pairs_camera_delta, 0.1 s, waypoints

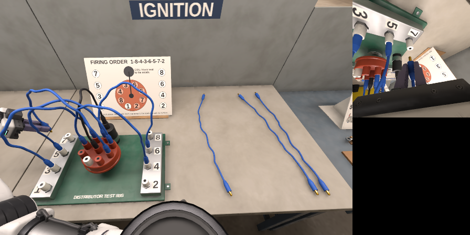R -500 37 603, 52 20 83, -65 -53 54, 15. Base. Head -2 47. Camera 634, 0 -68 -73

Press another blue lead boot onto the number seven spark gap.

position x=+26 y=+3 z=+40 rotation rx=+0.6 ry=+0.9 rz=+3.5 grip=-15 | base forward=+0 left=+0 turn_left=+0.0 | head pan=-0.7 tilt=-0.2
